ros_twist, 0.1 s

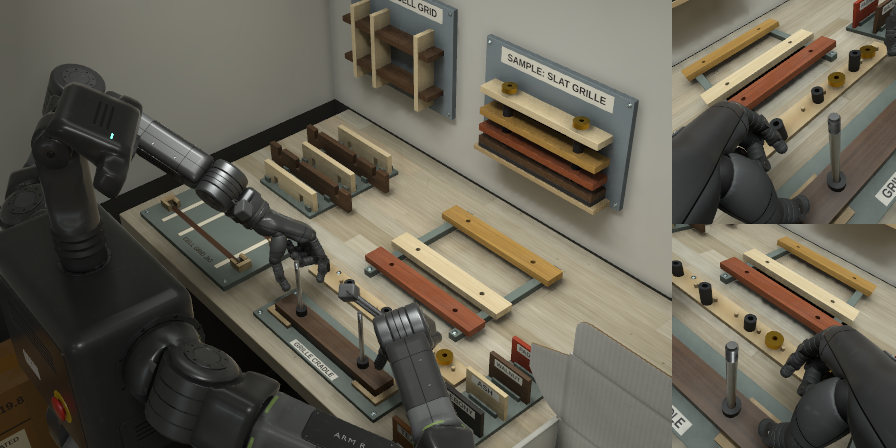R 412 -116 911, -12 37 -92, 95 32 1, 30, tips 16 16 124, 15 78 125, 7 43 74, -10 40 64, -21 38 58. L 410 125 910, -13 -37 -92, -93 37 -2, 30, tips 15 -16 125, 15 -78 125, 6 -44 74, -10 -42 64, -22 -40 58. Base. Camera -303 -999 2040, 46 65 -61, 79 -61 -6

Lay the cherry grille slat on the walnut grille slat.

right_twist: {linear: {x: 0.217, y: -0.009, z: -0.016}, angular: {x: -0.36, y: -0.10, z: -0.40}}
right_gripper: {position: 0.030}
right_thumb: {thumb_x: 0.000, thumb_y: 0.000, thumb_z: 0.000}
right_index: {index_x: 0.000, index_y: 0.000, index_z: 0.000}
right_middle: {middle_x: 0.000, middle_y: 0.000, middle_z: 0.000}
right_ring: {ring_x: 0.000, ring_y: 0.000, ring_z: 0.015}
right_little: {little_x: 0.000, little_y: 0.000, little_z: 0.000}
left_twist: {linear: {x: 0.215, y: -0.002, z: -0.006}, angular: {x: 0.35, y: 0.00, z: 0.48}}
left_gripper: {position: 0.030}
left_thumb: {thumb_x: 0.000, thumb_y: 0.000, thumb_z: 0.000}
left_index: {index_x: 0.000, index_y: 0.000, index_z: 0.000}
left_middle: {middle_x: 0.000, middle_y: 0.000, middle_z: 0.000}
left_ring: {ring_x: 0.000, ring_y: 0.000, ring_z: 0.000}
left_little: {little_x: 0.000, little_y: 0.000, little_z: 0.000}
cmd_vel: {linear: {x: 0.000, y: 0.000}, angular: {z: 0.00}}
